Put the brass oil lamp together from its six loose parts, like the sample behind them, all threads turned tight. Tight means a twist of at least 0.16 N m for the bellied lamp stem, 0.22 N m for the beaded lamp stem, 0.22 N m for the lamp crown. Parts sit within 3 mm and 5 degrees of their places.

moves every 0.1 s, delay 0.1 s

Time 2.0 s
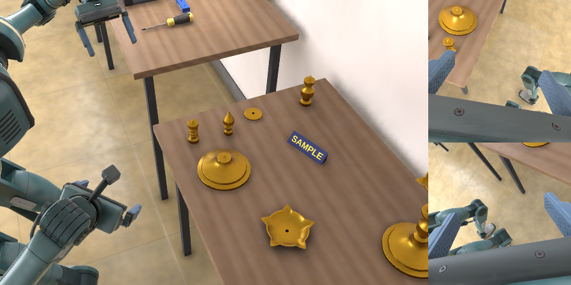C547 R450688392511567573591523466110e394696317 L435678508539564434416496446110e364690575

hold
L502497500499500499500
L506492501498499497500
L512484501495498493500
L517475501492497489500
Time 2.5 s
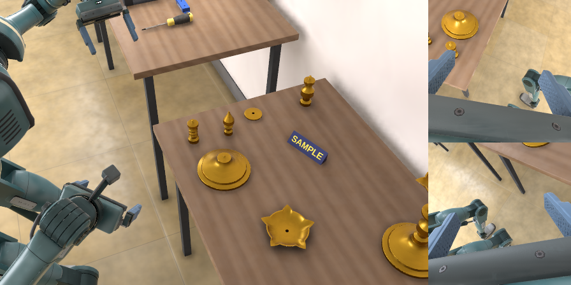C547 R450688392511567573591523466110e394696317 L437676508542561433417497445110e364690575

L522468502491496486500
L526463503489495484500
L527460503488494483500
L527459504488494483500
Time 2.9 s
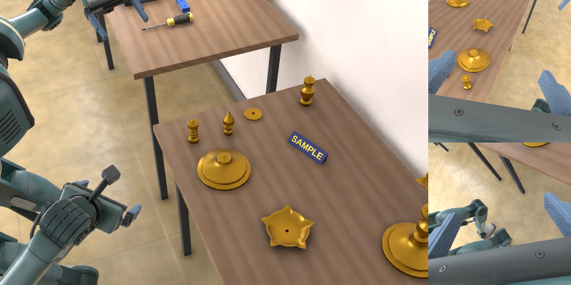C547 R450688392511567573591523466110e394696317 L447661509558539429421506439110e369693573

L525462504489495484500
L523466503490496486500
L517473502492497489500
L511482502495497492500
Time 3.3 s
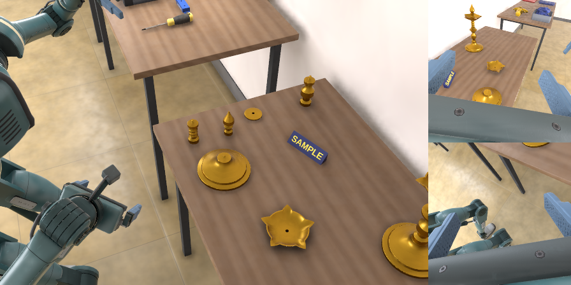C547 R450688392511567573591523466110e394696317 L458645510569514429427513432110e377697570

L506490502497498495500
hold
hold
hold
B501500500
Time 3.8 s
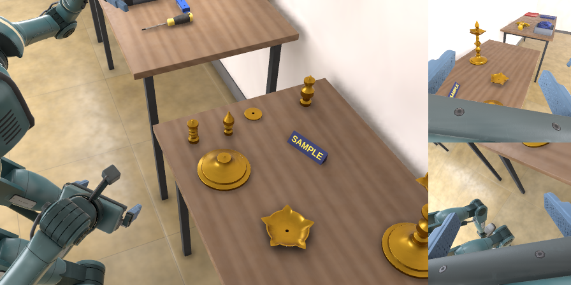C547 R450688392511567573591523466110e394696317 L460641511571507430430515430110e380698569

L500500500 B506498498
B515494494
B526490490
B536486487
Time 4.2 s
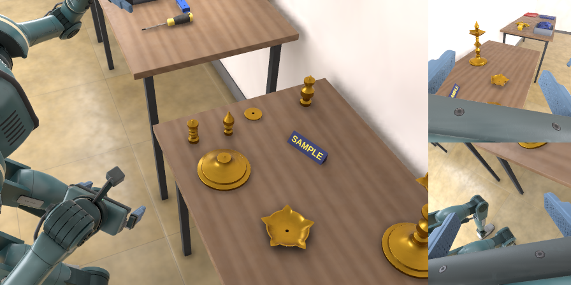C547 R454688390512567573591522465110e396696316 L465641509570507429429515431110e384698568

B544483485
B551480482
B556478480
B559477478
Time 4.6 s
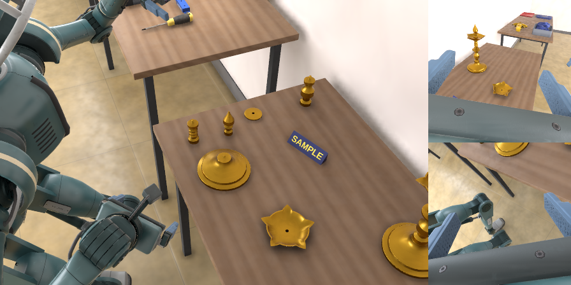C547 R473688380516567573589522460110e410696310 L490641499567507426426515435110e409698563

B560476478
B560476478
B558477479
B554479480
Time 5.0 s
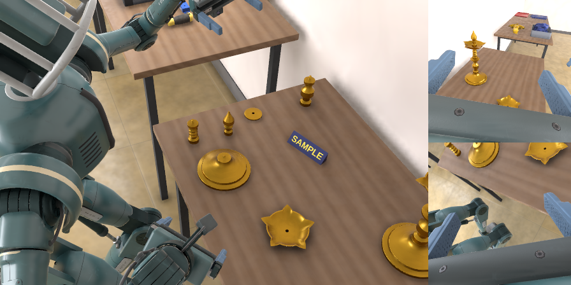C547 R497689366521567571586523454110e429696300 L522642483561507421421515440110e445698552

B549481482
B542484485
B534487488
B524490491
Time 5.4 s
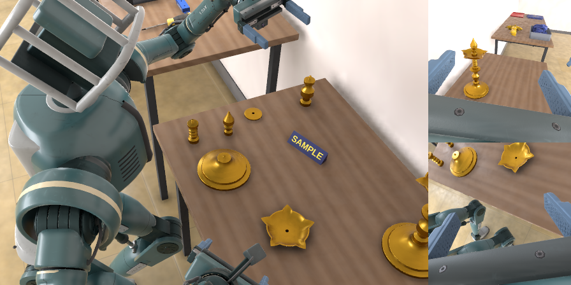C547 R515689354524567570583523450110e444696291 L545642469557507418418515444110e474698542

B514494494
hold
hold
L501505505501500503500 B500500500
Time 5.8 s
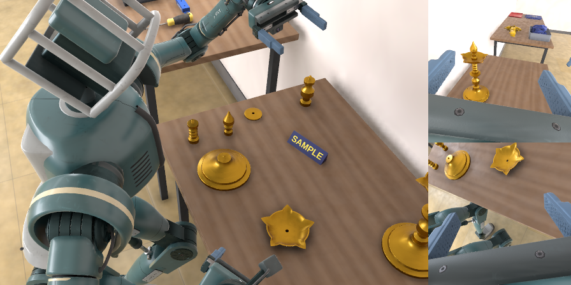C547 R519688350525567570583523448110e449696288 L551641465556507417417515446110e484698538

L505512509502499508494
L509520517502498514500
L511527525503497520493
L514535533505496525500
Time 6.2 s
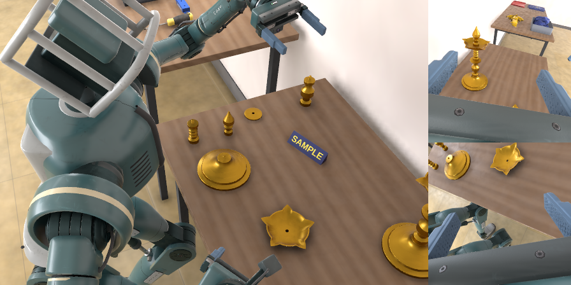C547 R519688350525567570583523448110e448696288 L554648471555518419417503444100e482696540

L517539538506494528493
L518539542507491529500
L518537544508489529494
L519536546508488529500
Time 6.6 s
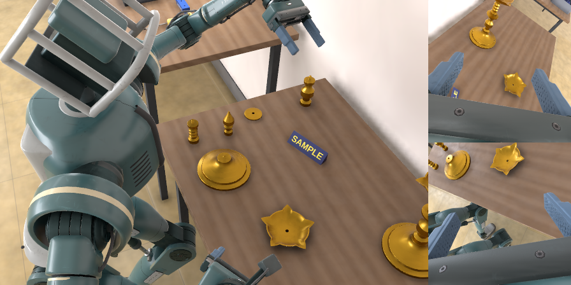C547 R519688350525567570583523448110e448696288 L561664488550547427428475435086e480690543

L519535546508486528493
L518534547510484526500
L518533547511483525494
L518535546511482524500
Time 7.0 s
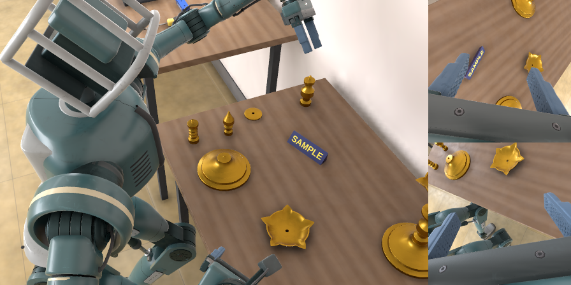C547 R519688350525567570583523448110e448696288 L569679509538574444458460419073e486684541

L517538543512481522497
L515541540513480520500
L513545537515479519500
L511548532516478518500
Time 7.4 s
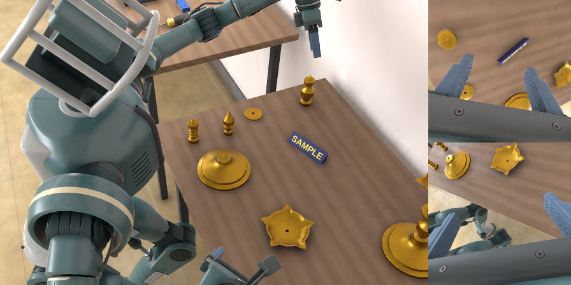C547 R519688350525567570583523448110e448696288 L576697528522592467498466406068e496679535

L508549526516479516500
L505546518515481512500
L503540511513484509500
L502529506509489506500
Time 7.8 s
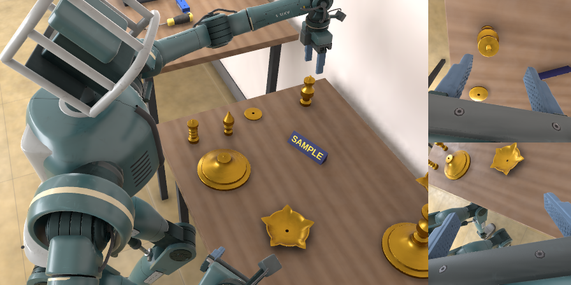C547 R519688350525567570583523448110e448696288 L578718538505600492532491406068e503679529

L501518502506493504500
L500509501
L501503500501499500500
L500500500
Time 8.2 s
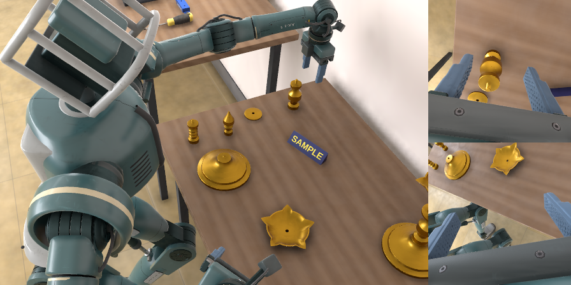C547 R519688350525567570583523448110e448696288 L578725539500600499541499409068e506681525

hold
hold
L494500498
L486501496
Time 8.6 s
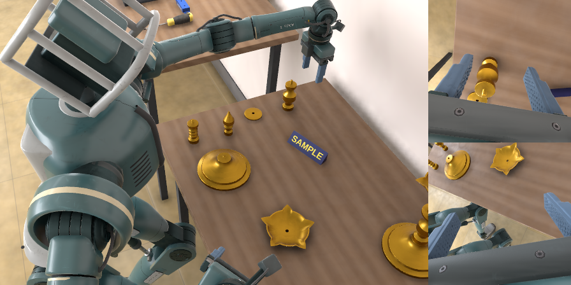C547 R519688350525567570583523448110e448696288 L578725539500600500542500409068e506681525

L476502493
L469504491
L471510492
L478518494499500500495
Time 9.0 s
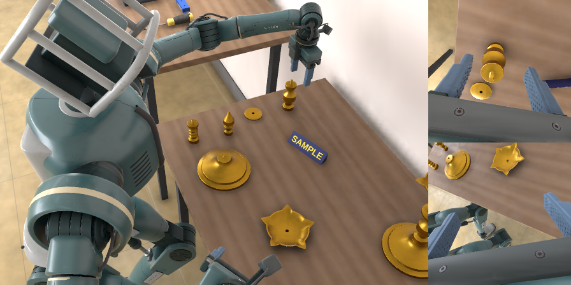C547 R519688350525567570583523448110e449696288 L567726536500600500541500409068e495686534

L489529496
L496536499499500500493
L499535499
L500530500
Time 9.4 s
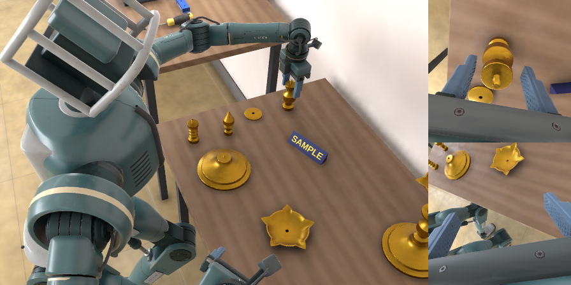C547 R519688350525567570583523448110e448696288 L563739535500600500542499409059e488690538

L500521500
L500512500
L500505500
L500501500500500500497
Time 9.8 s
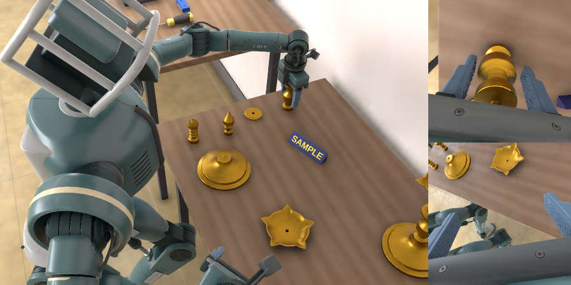C547 R519688350525567570583523448110e448696288 L563747535500600499542499409059e488693537

L500500500500500500497
L500499500500500500460
L500499500500500500460
L500500499500500500460
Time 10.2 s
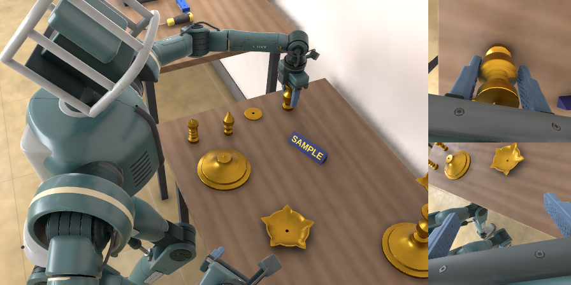C547 R519688350525567570583523448110e448696288 L563747535500600500542500409043e488693537

L500500499500500500490
L500500499500500500490
L501500500500500500490
hold
hold
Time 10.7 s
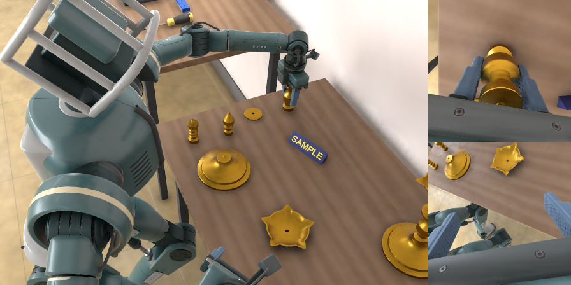C547 R519688350525567570583523448110e449696288 L563747535500600500542500409042e488693537

L500500500
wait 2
L500494500
L500486499500498500500e501499500
L501474497500491500500
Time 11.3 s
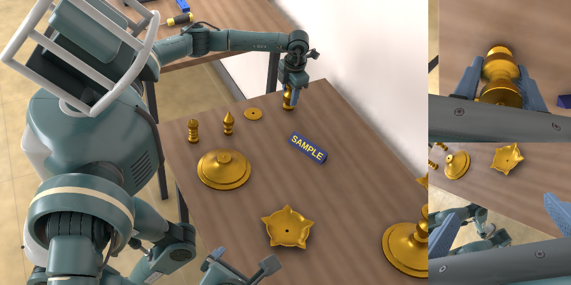C547 R519688350525567570583523448110e448696288 L563746535500600500542500409042e488693537

L500465492500483500500
L499459481501477499500
L498458470501473499500
L499465459500472499500e511494494
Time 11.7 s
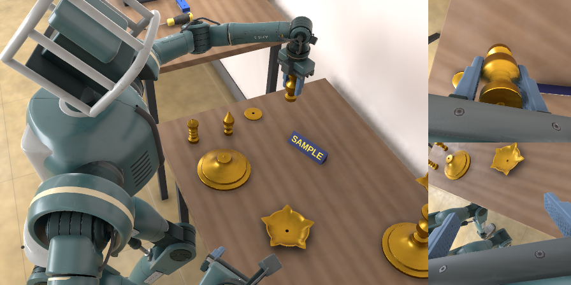C547 R519688350525567570583523448110e449696288 L562731529500600500565500424042e489691538

L498474451499471500500e512490494
L498483446499471500500e513486494
L497489445500471499500e515489491
L497493444500471499500e518491487
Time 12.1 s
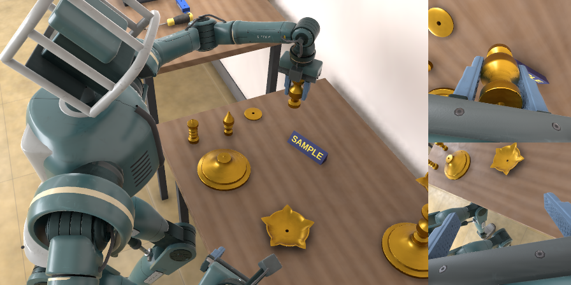C547 R519688350525567570583523448110e449696288 L562721507500600500591500459042e494686535

L497496443499471500500e520492484
L497499443499470500500e521494481
L497503446499471499500e520499479
L498508455499475499500e516506480
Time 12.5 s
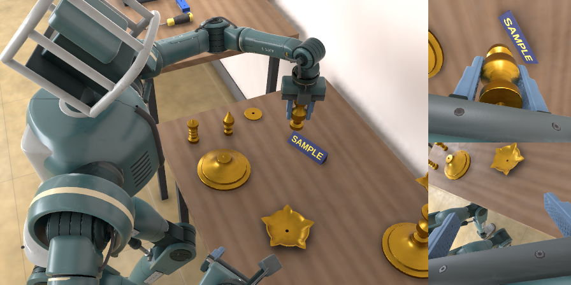C547 R519688350525567570583523448110e449696288 L561720482500600500600500503042e503683528

L499512467499480500500
L499512480499486500500
L499510489500491500500
L499505495500495500500
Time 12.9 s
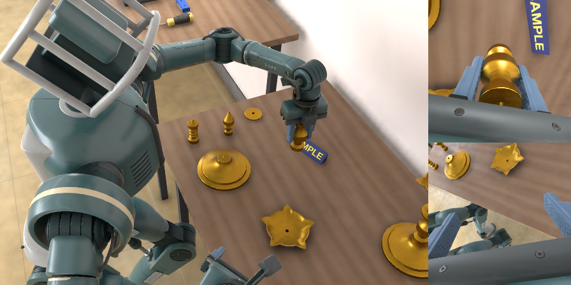C547 R519688350525567570583523448110e449696288 L560726469500600500596500529042e508686521

L500501499
hold
hold
hold
B493499500
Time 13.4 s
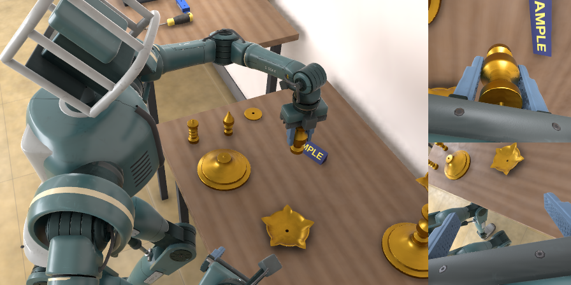C547 R519688350525567570583523448110e449696288 L560727469500600500595500532042e508687520

B480498500
B465497500
B454497499
B446496499
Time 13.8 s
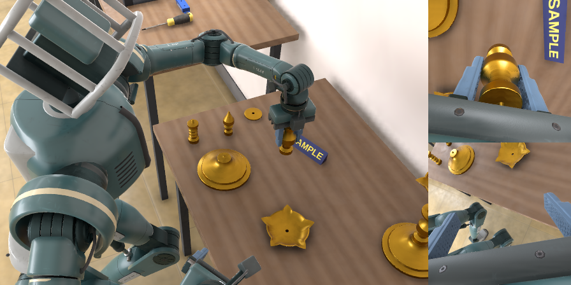C547 R508689350525567570583523448110e441696287 L550727468499600500595501532042e501687519

B442495499
B441495500
B445495500
B452496499
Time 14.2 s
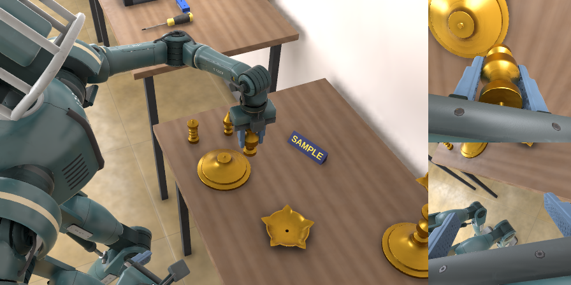C547 R482688348525567570583523448110e415696286 L524727466500600500595500532042e476687518

B463497499
B475498500
B489499500
hold
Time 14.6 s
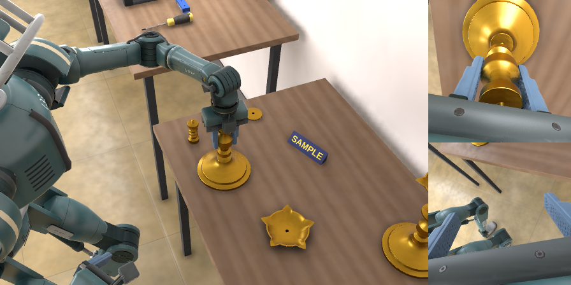C547 R467688347526567570582522448110e397696285 L509727465500600500595500532042e458687517

hold
hold
hold
hold
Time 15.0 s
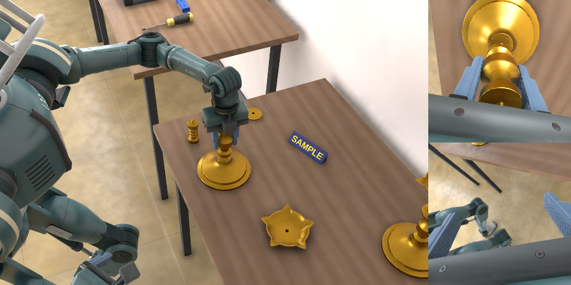C547 R468688347526567570582523448110e397696285 L510727465500600500595500531042e458687517

hold
L500499500
L500501501
L500503502
L499504503
L499503502
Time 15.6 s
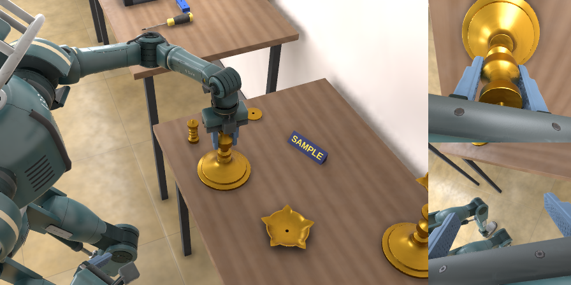C547 R467688347526567570582523448110e397696285 L510728466500600500595500531042e458688517

L500503502
L500503502500500501500
L500503503
L500503502
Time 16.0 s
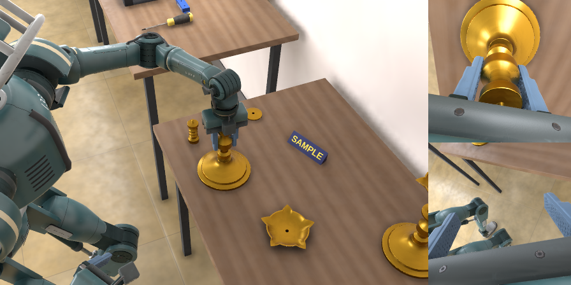C547 R467688347526567570582523448110e397696285 L509730467499600500595501531042e457688518

L500502501
L500501500
L500501500
L500502500
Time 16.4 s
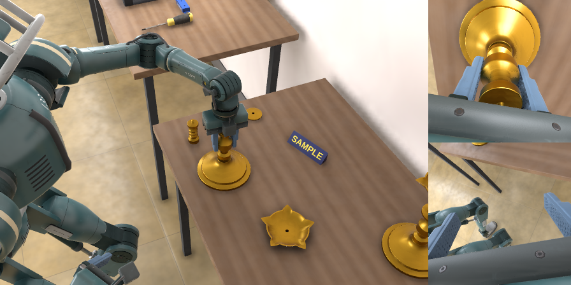C547 R467688347526567570582523448110e397696285 L510731467499600500595501531042e457689518

L500502500
L499502500
hold
hold
L499501500499525500500
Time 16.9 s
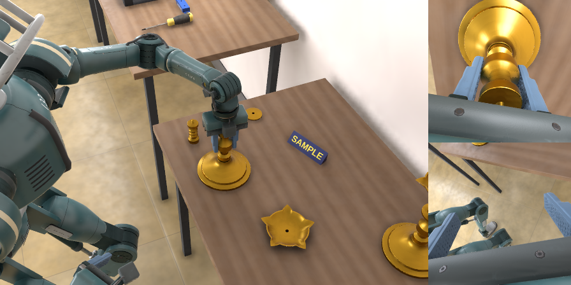C547 R467688347526567570582523448110e397696285 L510732467499600500595501531042e457689518

L499501500499549501500
L499501500500557501500
L499501500500558501500
L499500501500558501500
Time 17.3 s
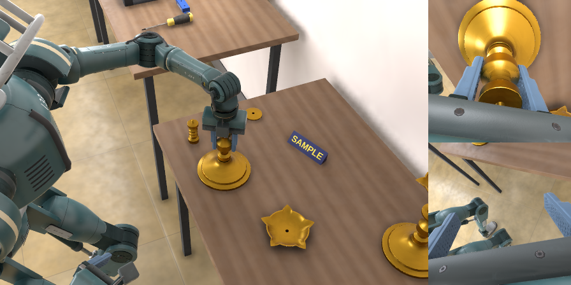C547 R467688347526567570582523448110e397696285 L509732467500600500597500474042e456688519

L499500501500558501500
L499500501500558501500
L499500501501558501500
L499500501501557501500
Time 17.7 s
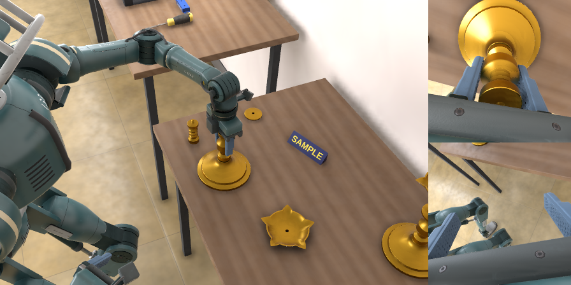C547 R467688347526567570582523448110e397696285 L509732468500600499541499409042e456686520

L499500501501558501500
L500500502501558501500
L500500502501559501500
L500500502502558501500
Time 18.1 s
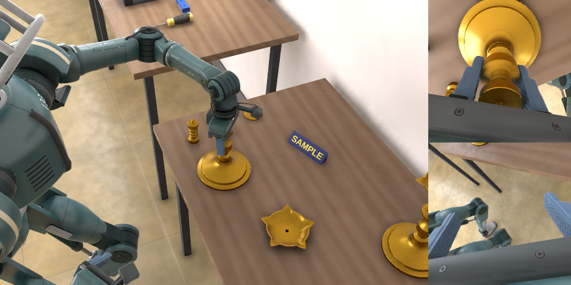C547 R467688347526567570582523448110e397696285 L509732468500600498456498410042e456685520

L500500501502558501500
L501500501501558501500
L501500501501558500500
L501500501500558500500
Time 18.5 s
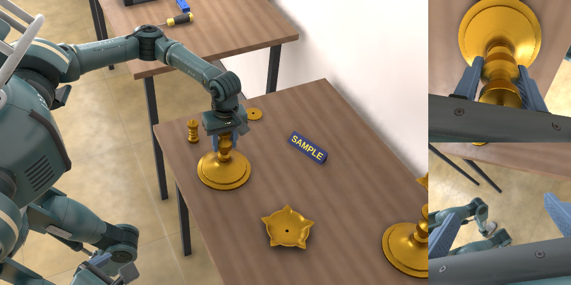C547 R467688347526567570582523448110e397696285 L509732468499600499403499477042e457683520

L501500500500558501500
L501500500501558501500
L501499500501557501500
L500499500501558501500
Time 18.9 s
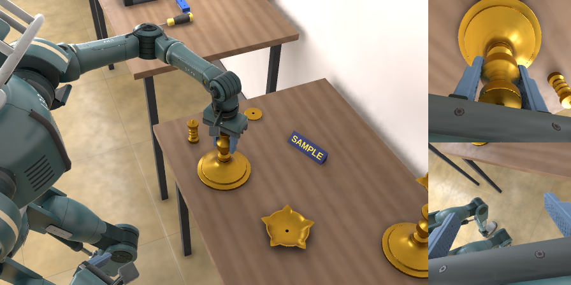C547 R467688347526567570582523448110e397696285 L510732468499600499421500561042e457682520

L500499500501558501500
L500498500501558501500
L500498500501555501500
L500498500501533501500
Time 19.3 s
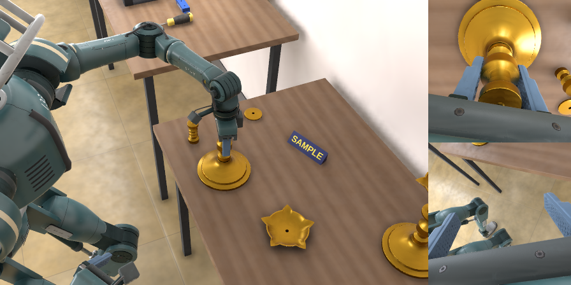C547 R467688347526567570582523448110e397696285 L510733468500600499497501600042e457681520

L500498500501512501500
hold
hold
L500499500501475500510
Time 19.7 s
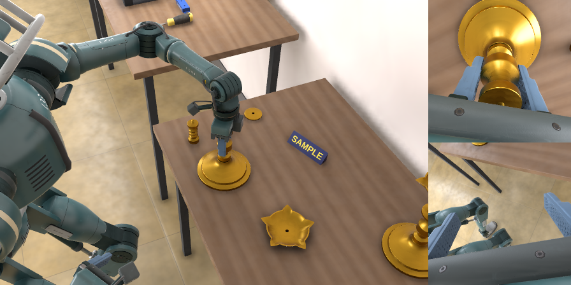C547 R467688347526567570582523448110e397696285 L510733468499600499527501596042e457681520

L500499500501450500508
L499501500501442500500
L499502501500442500500
L499501500500442499500
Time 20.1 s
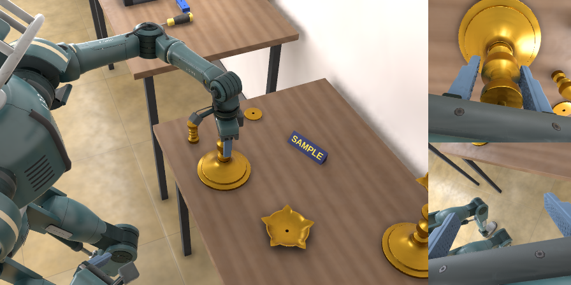C547 R467688347526567570582523448110e397696285 L510732468499600500468500595050e457682520

L499500500500441499500
L499501500500441500500
L499501501500442500500e500500500
L500500500500442500500
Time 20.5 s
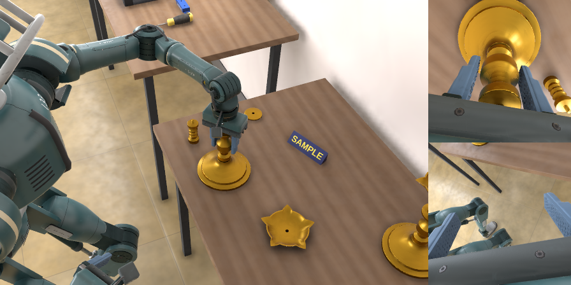C547 R467688347526567570582523448110e397696285 L509733468499600499406499535050e457683520

L500500500500442499500
L500500500500442499500
L500500500500442500500
L500500500500441500500
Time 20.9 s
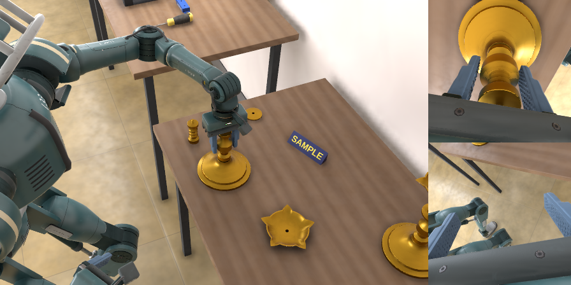C547 R467688347526567570582523448110e397696285 L509733468499600499413499450050e457684520

L500500500500442500500
L500500500500441499500
L500500500501441499500e501500499
L500500500501442500500
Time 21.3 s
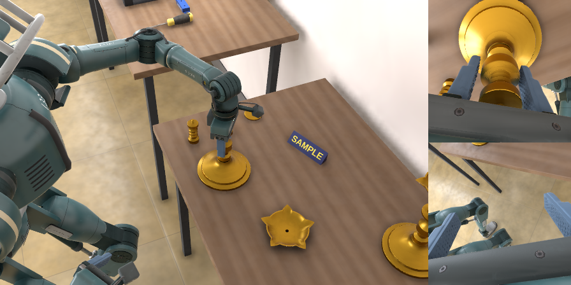C547 R467688347526567570582523448110e397696285 L509733468499600499485499401050e456686519

L500500500500442500500
L500500500500441500500
L500500500500441499500
L500500499500442499500
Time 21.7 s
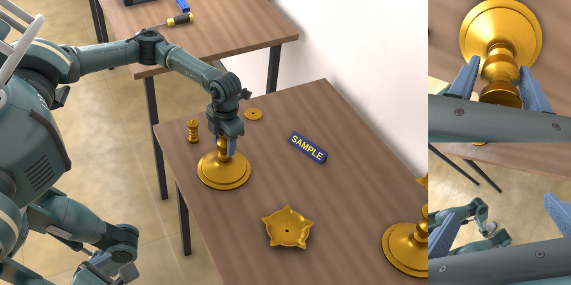C547 R467688347526567570582523448110e397696285 L509733468499600500567501426050e457687519

L500500500500442500500
L500500500500442500500
L500500500500450500460
L500500500500491500460
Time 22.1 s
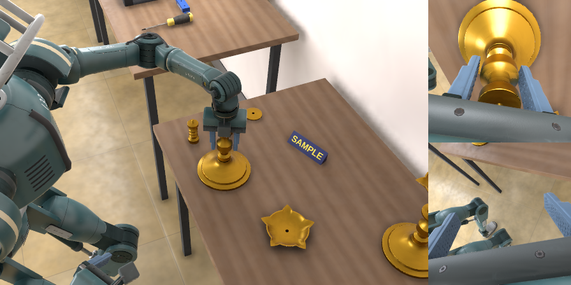C547 R467688347526567570582523448110e397696285 L509733468499600499600501505050e456689518

L500500500500535500460
L500500500500555500490
L500500500500559500490
L500500500500559501490
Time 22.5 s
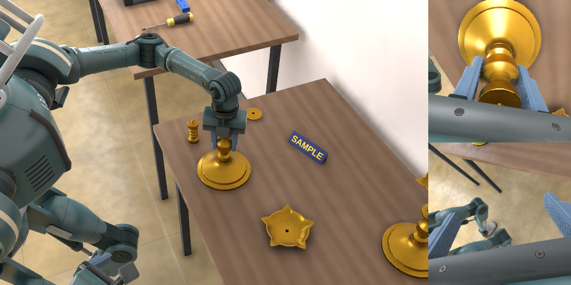C547 R467688347526567570582523448110e397696285 L509733468499600499597501477043e456689519

L500500500500559501500
L500500500500559501500
L499500500500559500500
L499500500500559500500
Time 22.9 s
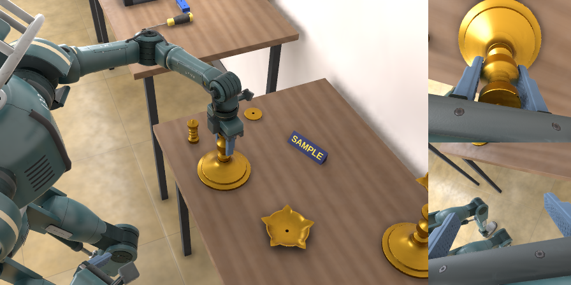C547 R467688347526567570582523448110e397696285 L510733468499600499543500409043e456687519

L499500500500559501500
L499500500501559501500
L499500500500559501500
L499500500500559500500
